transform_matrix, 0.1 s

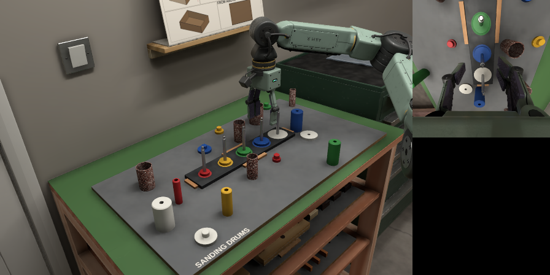R 682 7 116, 0 0 -100, 100 -4 0, 66. Base. Camera 44 733 579, 69 -54 -48, -65 -76 -7
matrix: 0.044 0.999 0.003 0.682 0.999 -0.044 -0.002 0.007 -0.002 0.003 -1.000 0.116; gripper: 0.066
base: 0.000 0.000 0.000

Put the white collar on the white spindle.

matrix: 0.190 0.982 0.003 0.674 0.982 -0.190 -0.002 -0.010 -0.002 0.003 -1.000 0.137; gripper: 0.069
